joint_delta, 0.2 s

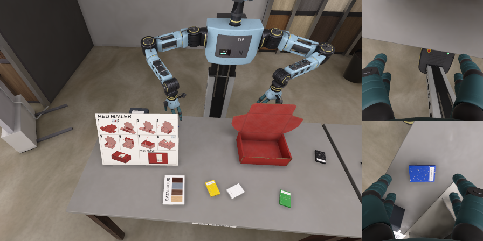R joints 81 74 -97 110 83 -76 0, 424 -338 108, -1 1 -100, 80 59 0, 100, tips 19 -59 132, 19 57 133, -19 57 133, -19 -58 133. L joints 76 73 -89 133 78 -83 160, 348 238 135, 0 0 -100, 16 -99 0, 112, tips 19 66 131, 19 -66 131, -19 -66 131, -19 66 131. Torso joints 785. Base. Camera 1239 -222 986, -65 -5 -75, -7 100 -1

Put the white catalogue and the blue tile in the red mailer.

R442474476451464576488499t500501499i500500498m500500498r500500498 L500500500499500500499500t500500500i500500500m500500500r500500500 B500500500
